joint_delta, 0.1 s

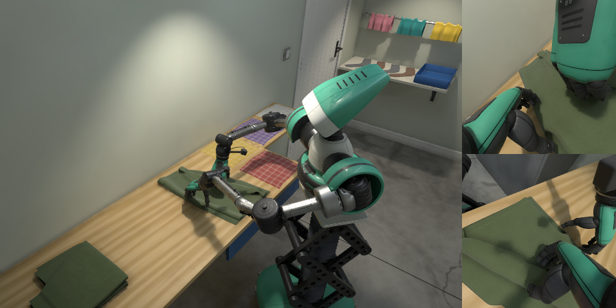R joints 29 64 -32 117 72 -83 -20, 383 -273 911, -21 -33 -92, 48 78 -39, 47, tips 15 16 124, 21 78 126, 4 78 125, -12 78 122, -27 81 110. L joints 74 1 -85 67 60 -50 16, 514 -182 898, 0 0 -100, -60 80 1, 83, tips 15 2 124, 21 -96 125, 4 -96 125, -12 -97 122, -28 -96 107. Torso joints 304. Base. Camera 564 983 1924, -14 -82 -56, -99 16 1

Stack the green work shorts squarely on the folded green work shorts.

R492499497497494510498501t500500500i500500500m500500500r499500501l500500500 L493495494498476502533501t500500500i500500500m500500500r500500500l500499500 B500500500
